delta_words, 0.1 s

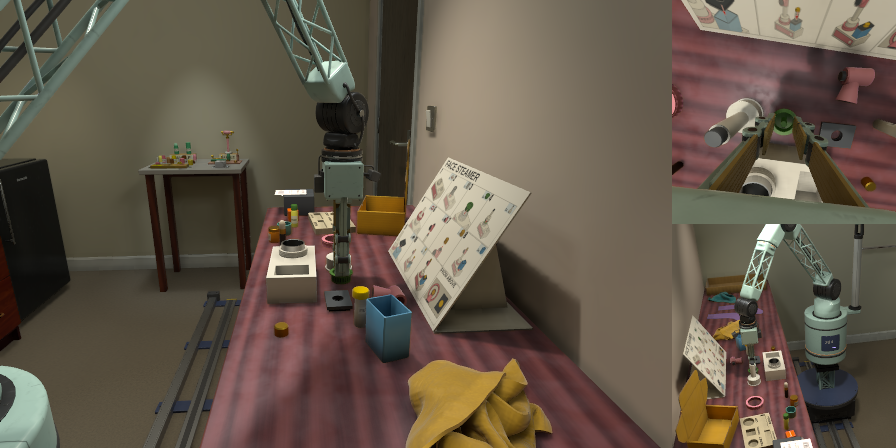R 13 375 924, 0 100 0, 8 0 -100, 37. Base. Camera 423, 0 29 96, 100 0 0

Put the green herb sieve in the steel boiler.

R up 1 close 37
